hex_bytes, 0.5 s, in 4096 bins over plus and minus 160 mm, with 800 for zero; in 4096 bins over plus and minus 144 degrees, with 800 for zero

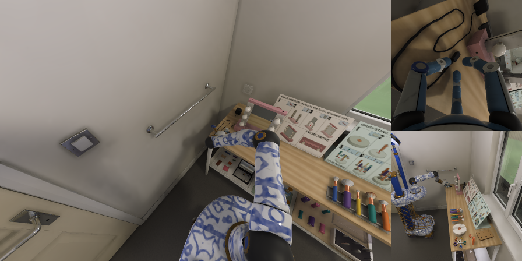R 230 777 616, 55 52 65, 83 -43 -36, 27, tips 0 -22 146, 18 11 146, -18 11 147. Base. Head 22 50. Camera 811, 0 77 64, 100 0 0

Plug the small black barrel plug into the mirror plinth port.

83B81B891800800800CF1800800800800800800800800800800800800800800
